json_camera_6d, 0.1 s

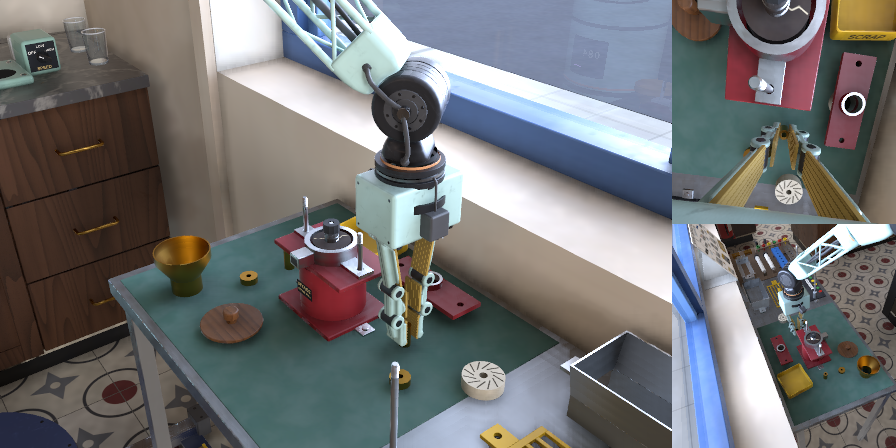R 99 143 1037, 2 87 49, 81 -30 50, 17. Base. Camera 677, -2 -87 -49
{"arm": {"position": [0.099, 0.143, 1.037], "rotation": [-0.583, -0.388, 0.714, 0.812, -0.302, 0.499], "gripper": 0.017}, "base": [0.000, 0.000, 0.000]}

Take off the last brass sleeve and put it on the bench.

{"arm": {"position": [0.099, 0.145, 1.038], "rotation": [-0.583, -0.388, 0.714, 0.812, -0.301, 0.499], "gripper": 0.030}, "base": [0.000, 0.000, 0.000]}
